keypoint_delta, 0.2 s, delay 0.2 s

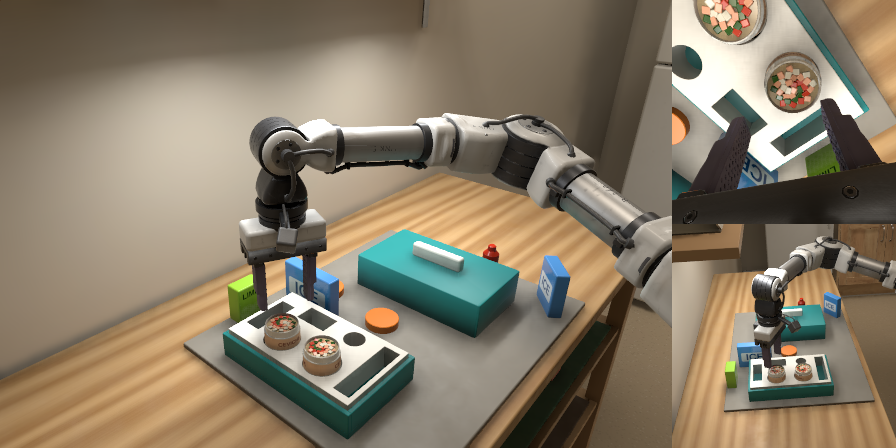R -69 429 650, 1 100 -1, -92 0 -38, 59. Base. Camera 1413, 0 43 90, 100 -1 0

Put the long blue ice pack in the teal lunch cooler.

R528491583472501509529501495 B500500500
